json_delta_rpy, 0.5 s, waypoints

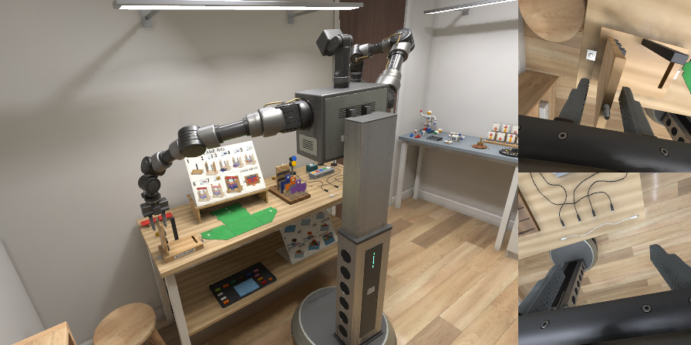R 427 -467 533, 0 0 -100, 0 -100 0, 110. L 349 787 163, 0 0 -100, 6 -100 0, 40. Base. Camera -885 875 840, 83 -41 -37, -47 -88 -8

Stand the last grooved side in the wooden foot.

{"right": {"position": {"x": 0.1, "y": -0.3, "z": -0.2}}, "left": {"position": {"x": 2.2, "y": -6.8, "z": 57.7}}}
